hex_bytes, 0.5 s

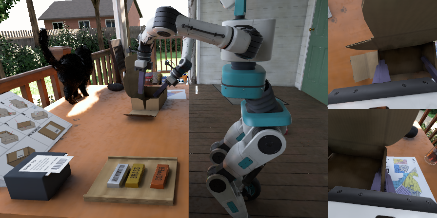R -67 391 1315, -70 70 14, 21 0 98, 9. L -133 309 1111, -17 98 4, 21 0 98, 0. Base. Camera 413, -2 35 94, 100 5 0

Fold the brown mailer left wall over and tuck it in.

800800800800800800F1477D4DB7A6803766800FFF800800800
